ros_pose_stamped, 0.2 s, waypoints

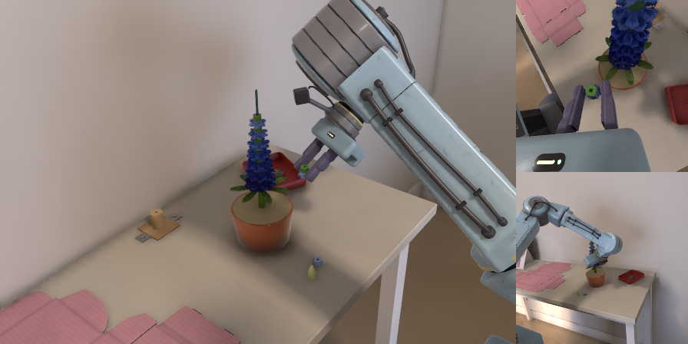R 545 -144 162, 33 70 -64, 91 -41 1, 25. Camera 64 521 665, 56 -64 -53, -77 -64 -4
pose: {position: {x: 0.5447, y: -0.1442, z: 0.1623}, orientation: {x: -0.760, y: -0.492, z: -0.360, w: 0.225}}
gripper: {position: 0.0253}

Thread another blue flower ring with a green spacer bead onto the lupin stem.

pose: {position: {x: 0.5630, y: -0.1430, z: 0.2103}, orientation: {x: -0.762, y: -0.490, z: -0.361, w: 0.222}}
gripper: {position: 0.0198}
